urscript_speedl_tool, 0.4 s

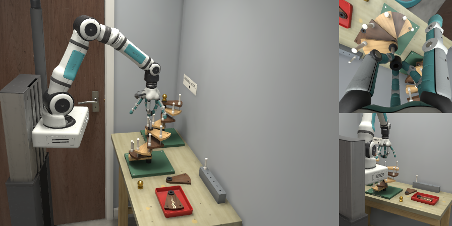R -59 709 1707, 0 100 0, 16 0 99, 21, tips 0 -17 146, 98 -32 141, 12 16 146, -11 15 146, -89 -29 145. Base. Camera 1017, 3 38 92, 100 -7 0

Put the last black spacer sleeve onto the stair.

speedl(in_tool([-0.010, -0.008, 0.021, -0.01, 0.01, 0.04]), a=5)
rq_move(245)
set_thumb([0.000, 0.000, 0.000])
set_index([0.000, 0.000, 0.000])
set_middle([0.000, 0.000, 0.000])
set_ring([0.000, 0.000, 0.000])
set_little([0.000, 0.000, 0.000])
set_base([0.000, 0.000, 0.000])
